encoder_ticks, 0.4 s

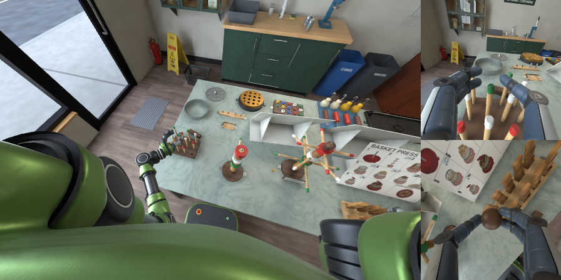R joints 88 25 80 67 -107 70, 269 -757 214, 51 -19 -84, -75 -57 -33, 28, tips 0 -23 145, 12 22 146, -12 22 146. L joints 40 -16 101 84 -84 1, 506 308 185, 99 -8 -14, -8 -100 0, 31, tips 0 24 145, 12 -23 146, -12 -24 146. Torso joints 729. Base. Camera 97 11 898, 49 10 -86, 20 -98 0
3047,2332,2958,2816,833,2847,28,0,-23,145,12,22,146,-12,22,146,2503,1871,3198,3009,1090,2062,31,0,24,145,12,-23,146,-12,-24,146,729,0,0,2048

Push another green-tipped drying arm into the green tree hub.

3047,2332,2958,2816,832,2847,13,0,-3,137,12,8,142,-12,4,140,2499,1884,3125,3016,1098,2002,31,0,23,145,12,-23,147,-12,-24,146,729,0,0,2048
